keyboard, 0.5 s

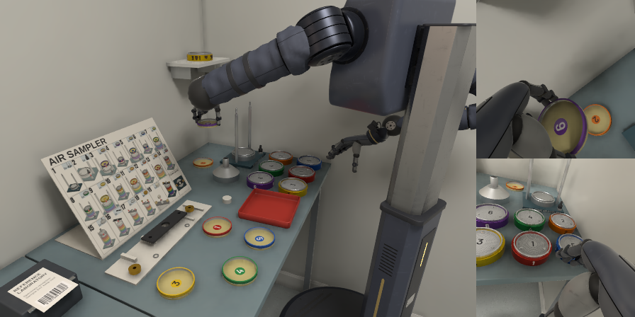R 392 485 1080, -36 92 -13, -59 -12 80, 96, tips 15 -12 123, 21 106 124, 4 106 125, -13 107 122, -28 104 102. L -123 358 1217, 0 100 0, 88 0 -47, 82, tips 15 0 124, 24 -97 126, 6 -97 125, -10 -42 56, -22 -42 51. Camera 572, 0 40 92, 100 1 0

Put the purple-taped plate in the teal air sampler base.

L> d70 r79 w47 q1 x15
